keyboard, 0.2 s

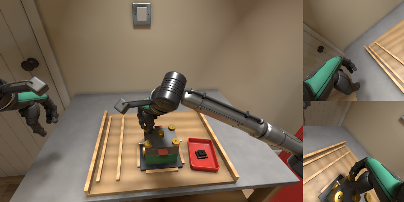R -11 353 357, 0 100 0, -37 0 93, 14, tips 12 31 124, 25 59 125, 7 61 125, -10 40 59, -21 40 54. L -292 300 307, 0 100 0, 10 0 -100, 35, tips 15 -22 125, 24 -72 126, 7 -72 126, -10 -41 66, -21 -39 59. Base. Camera 485, 1 57 82, 100 -1 0

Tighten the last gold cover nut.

R> d1 e10 x14 thumb 1 2 -1 middle 0 -1 -1 ring 0 1 -1 little 0 0 -1
